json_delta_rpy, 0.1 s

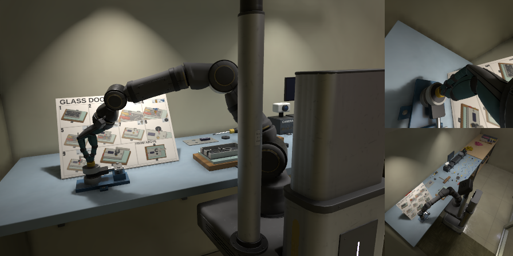R 329 474 92, 1 0 -100, 65 76 1, 0, tips 13 34 104, 20 42 105, 5 42 105. Base. Camera -505 493 339, 89 -40 -21, -41 -91 -4

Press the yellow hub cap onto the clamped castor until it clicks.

{"arm": {"position": {"x": 0.3, "y": -0.6, "z": -2.4}, "thumb": {"thumb_x": -0.1, "thumb_y": -1.1, "thumb_z": 0.7}}}
